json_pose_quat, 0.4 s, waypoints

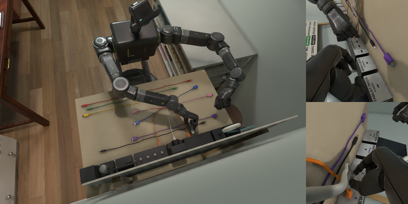R 716 187 37, 78 -3 -62, 3 100 -1, 3, tips 16 34 124, 15 60 126, 7 45 62, -10 43 56, -22 41 51. L 672 397 100, 78 0 -63, 0 100 0, 7, tips 18 -31 106, 18 -63 107, 7 -43 74, -10 -40 66, -22 -39 60. Base. Camera 897 -179 997, -39 18 -90, 30 95 6
{"right": {"position": [0.716, 0.187, 0.037], "rotation": [0.433, 0.011, 0.901, -0.010], "gripper": 0.003, "thumb": [0.016, 0.034, 0.124], "index": [0.015, 0.060, 0.126], "middle": [0.007, 0.045, 0.062], "ring": [-0.010, 0.043, 0.056], "little": [-0.022, 0.041, 0.051]}, "left": {"position": [0.672, 0.397, 0.100], "rotation": [0.429, 0.001, 0.903, 0.001], "gripper": 0.007, "thumb": [0.018, -0.031, 0.106], "index": [0.018, -0.063, 0.107], "middle": [0.007, -0.043, 0.074], "ring": [-0.010, -0.040, 0.066], "little": [-0.022, -0.039, 0.060]}, "base": [0.000, 0.000, 0.000]}

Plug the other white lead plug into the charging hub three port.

{"right": {"position": [0.722, 0.187, 0.038], "rotation": [0.436, -0.012, 0.900, 0.005], "gripper": 0.000, "thumb": [0.018, 0.048, 0.120], "index": [0.017, 0.046, 0.121], "middle": [0.007, 0.045, 0.063], "ring": [-0.011, 0.043, 0.056], "little": [-0.022, 0.042, 0.052]}, "left": {"position": [0.672, 0.397, 0.099], "index": [0.018, -0.062, 0.107], "little": [-0.021, -0.039, 0.060]}}
